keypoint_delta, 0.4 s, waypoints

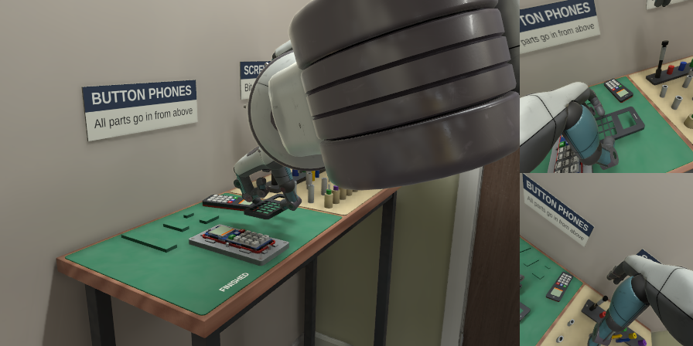R 79 88 1081, 0 100 0, -87 0 49, 119, tips 21 -14 152, 30 130 154, 6 130 155. L 18 291 847, 20 94 28, 83 -2 -55, 31, tips 24 -23 137, 25 -93 137, 9 -56 78. Camera 1146, 0 25 97, 100 1 0

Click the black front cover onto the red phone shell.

R500500500 L505499460442500545456499485t500489497i500510498m500500501
